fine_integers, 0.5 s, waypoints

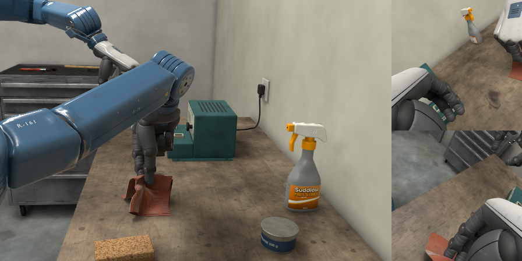R 673 19 78, 2 -15 -99, -33 93 -15, 0, tips 19 50 176, 33 71 177, 9 72 177, -14 61 79, -31 59 72. L 561 321 181, -1 -14 -99, -99 14 -1, 51, tips 21 -30 177, 34 -102 178, 9 -102 178, -14 -57 94, -31 -56 85. Camera 762 -856 469, 3 95 -30, 100 -2 4
67297,1896,7844,5197,-30807,2370,4,1875,4999,17601,3283,7101,17717,854,7165,17677,-1428,6119,7942,-3127,5926,7213,56068,32059,18139,19972,-22921,1475,5064,2076,-3049,17690,3381,-10244,17805,871,-10243,17841,-1443,-5703,9417,-3050,-5564,8502

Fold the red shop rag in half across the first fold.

68051,-44,10115,5215,-30759,3602,0,2284,6491,17153,3211,6673,17456,803,6567,17392,-1448,6160,7905,-3041,5885,7193,56074,32066,18134,19974,-22920,1475,5020,2097,-3079,17687,3354,-10190,17876,869,-10249,17837,-1451,-5703,9426,-3017,-5573,8503
